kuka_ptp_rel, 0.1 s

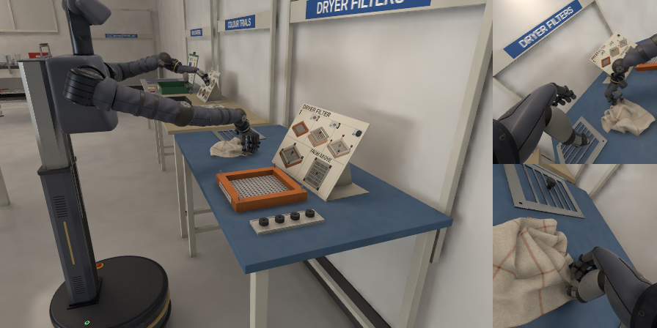R joints 68 -6 -72 30 70 -44 -12, 703 67 876, 0 0 -100, 73 68 1, 21, tips 15 26 125, 21 64 125, 4 60 125, -12 59 122, -28 62 109. L joints 49 82 -36 127 72 -44 25, 509 269 1164, 39 -19 -90, -81 39 -44, 80, tips 15 1 124, 21 -94 125, 4 -94 125, -13 -94 121, -27 -94 107. Torso joints 742. Base. Camera 265 -1396 1388, 27 90 -36, 96 -28 0

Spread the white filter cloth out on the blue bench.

R: GRIP(11.4)
R: SET_thumb({thumb_x 0.0, thumb_y 1.1, thumb_z 0.1})
R: SET_index({index_x 0.0, index_y -1.1, index_z 0.5})
R: SET_middle({middle_x 0.0, middle_y -1.5, middle_z 0.0})
R: SET_ring({ring_x 0.0, ring_y -2.1, ring_z 0.0})
R: SET_little({little_x -0.1, little_y -1.6, little_z 0.0})
L: GRIP(79.8)
